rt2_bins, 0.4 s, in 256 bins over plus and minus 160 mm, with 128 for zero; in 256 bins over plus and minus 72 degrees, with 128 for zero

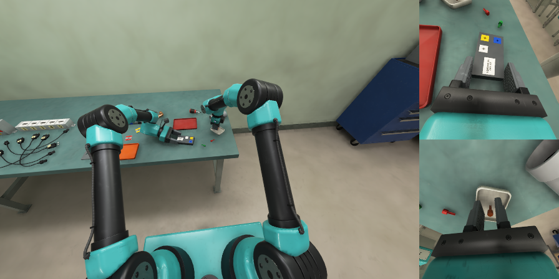R 737 -130 37, 3 5 -100, 88 -48 0, 24. L 668 128 26, -21 -90 -37, -97 22 0, 59. Camera 48 -9 698, 65 -7 -75, -11 -99 0

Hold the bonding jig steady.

0 124 131 138 128 128 137 191 128 128 128 128 128 128 133
